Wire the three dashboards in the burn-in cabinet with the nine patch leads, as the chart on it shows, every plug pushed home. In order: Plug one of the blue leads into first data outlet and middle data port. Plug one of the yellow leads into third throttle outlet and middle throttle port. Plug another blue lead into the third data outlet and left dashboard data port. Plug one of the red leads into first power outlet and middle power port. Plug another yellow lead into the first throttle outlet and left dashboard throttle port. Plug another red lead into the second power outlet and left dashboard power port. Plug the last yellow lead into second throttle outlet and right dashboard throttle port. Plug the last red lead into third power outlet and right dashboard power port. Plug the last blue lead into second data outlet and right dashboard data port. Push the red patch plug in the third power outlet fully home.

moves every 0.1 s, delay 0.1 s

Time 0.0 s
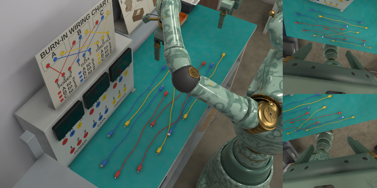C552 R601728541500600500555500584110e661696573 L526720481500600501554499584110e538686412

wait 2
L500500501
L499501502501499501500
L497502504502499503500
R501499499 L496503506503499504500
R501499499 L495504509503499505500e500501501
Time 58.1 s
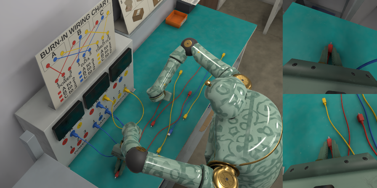C552 R537839519532574559588500452014e562762532 L474839398469574440411500546014e499755374

R505472486500496500500e501483498 L512474497500505500500
R501463484500492500500e501476496 L509469497500510500500
R495457484500487500500e500470492 L503466498500514500500
R489453484500484500500 L498465500500517499500
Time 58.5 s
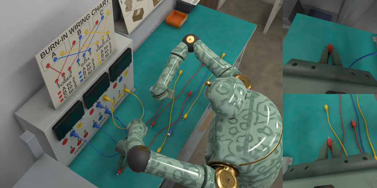C552 R538827514526575561592500461014e563755531 L478828398463574444417500555014e500746371

R485452484500483500500 L496464501500519499500
R481455482500482499500 L495464501500520500500
R477460478501482499500 L494463501500520501500
R471469473501482500500 L491465502500519500500
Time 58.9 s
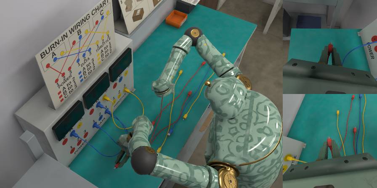C552 R531808507510575566599500485014e563740526 L476814398449575457435500576014e505733363

R467476468500482501500 L487468504499519500500
R464480466500482501500 L481472505500520500500
R463482465500482500500e484494475 L477474507500520500500
R463482464500482500500e485495475 L474475507500520500500e503500473
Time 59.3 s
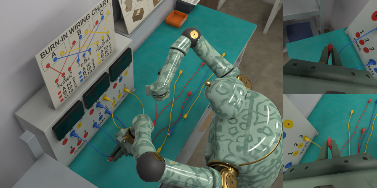C552 R517798493493574567599500511014e558732515 L470801400439575473459500591014e509725353

R463484465499482500500 L474478508500520501500e498509472
R462488464499481501500 L471484508500520501500e496513474
R461492463500481501500 L469490508500520500500
R461496463500481501500 L468497509501520500500
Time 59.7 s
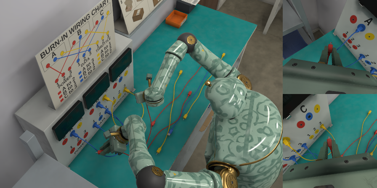C552 R501792478476574562593500536014e552730504 L458793403434574491487501599014e510727343

R461499463500482500500 L470504509501520500500
R461500463500482500500 L474513508500520500500
R461500463499482501500 L480521506500520500500
R460498465499481501500 L486528504501519501500
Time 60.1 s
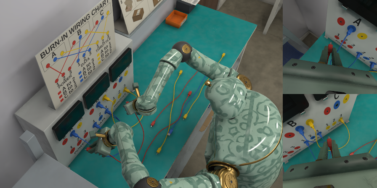C552 R485791463461574555581499559014e546732492 L446796407434575510516501599014e507734337

R460495467500481501500 L490533503501519500500
R459491470500482501500e490514482 L491535504501520500500
R459490476499484501500 L491534504500518500500
R463497488499488501500 L488531507500514500500
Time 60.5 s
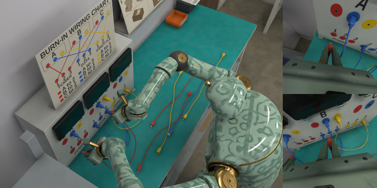C552 R468789449448574543563499578014e542737483 L441809408439574528542500591014e504745331

R468504498500492501500 L484527510500510500500
R473511508500496501500 L480522513
R477514512 L479518514
R483513513 L483513512
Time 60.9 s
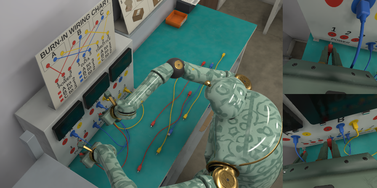C552 R455791449444574537555500584014e539744478 L433820412443574535553500585014e501753334

R489508509 L489508508
R495504505 L495503503
hold
hold
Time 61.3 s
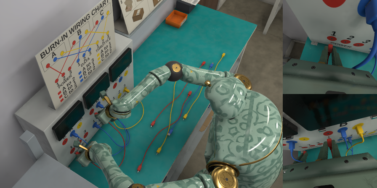C552 R451794452444574537555500584014e537748478 L429823415443574535552500585014e499757340

hold
R498499502 L498499502
R495500503 L495499504
R495500503 L494499505
R496499503 L496499504
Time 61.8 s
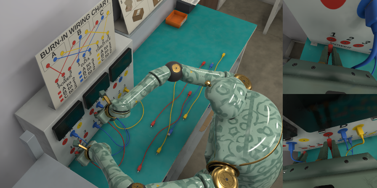C552 R450795452444574537555500583014e537749477 L428823416443574535552500585014e498757341

R497498502 L497499502
R497499502 L497499502
L495499503
L494500505
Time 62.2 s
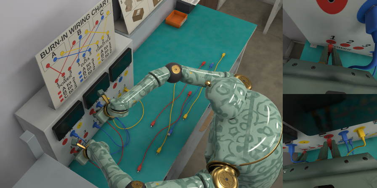C552 R448794453444574537555500583014e537749476 L426823417443574535552500585014e498757343

R496500503 L492500506
R493500505 L491500506
R491500506 L488500507501501501500
R489501507 L487501508
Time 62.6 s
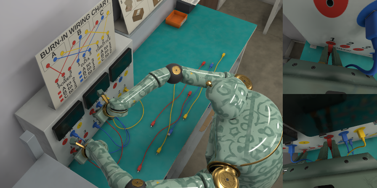C552 R448794454445575537555500583014e536750476 L425823418444575534552500585014e498758345

R488501508 L489501507
R486501509
R488501508
hold
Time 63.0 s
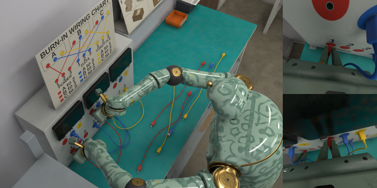C552 R447794454445575536555500583014e536751474 L424823418444576535553500585014e497759347

hold
hold
R495501504 L496501503
R501501500501500502511 L501501500501500502511
R502501500 L502501500
